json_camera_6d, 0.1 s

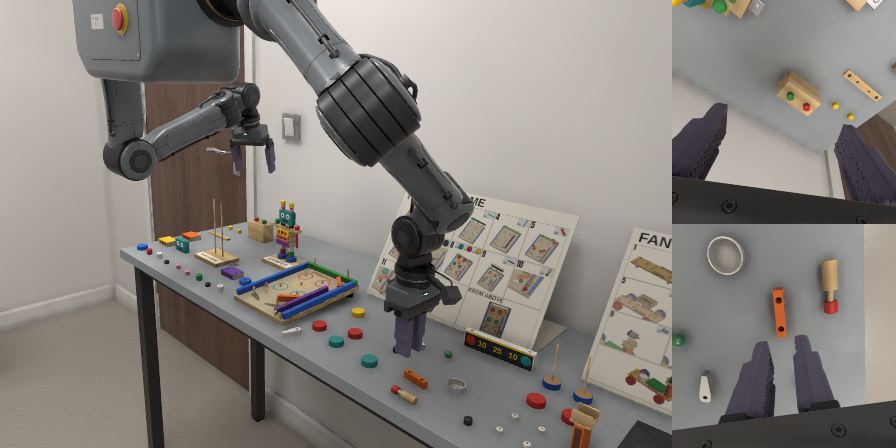R 129 216 948, -3 96 29, -72 18 -67, 21. L -234 -165 1543, 7 88 47, -94 -9 32, 94. Base. Camera 536, 3 -96 -28
{"right": {"position": [0.129, 0.216, 0.948], "rotation": [0.697, 0.228, -0.680, -0.716, 0.179, -0.674], "gripper": 0.021}, "left": {"position": [-0.234, -0.165, 1.543], "rotation": [-0.321, 0.464, -0.826, -0.944, -0.088, 0.318], "gripper": 0.094}, "base": [0.000, 0.000, 0.000]}

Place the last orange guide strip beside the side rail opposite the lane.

{"right": {"position": [0.143, 0.233, 0.937], "rotation": [0.665, 0.235, -0.709, -0.746, 0.169, -0.644], "gripper": 0.021}, "left": {"position": [-0.234, -0.166, 1.544], "rotation": [-0.322, 0.464, -0.825, -0.944, -0.089, 0.318], "gripper": 0.094}, "base": [0.000, 0.000, 0.000]}
